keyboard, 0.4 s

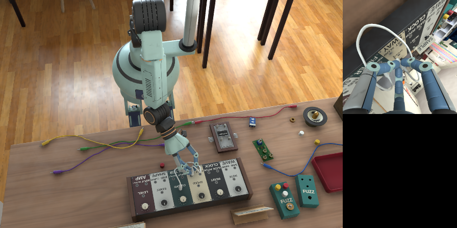R 83 1095 551, 51 61 -61, 46 -79 -41, 6, tips 0 -9 143, 11 4 145, -12 4 145. Base. Camera 1199, 1 80 60, 100 -1 0

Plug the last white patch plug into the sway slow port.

> a2 f7 w2 i5 l1 x6
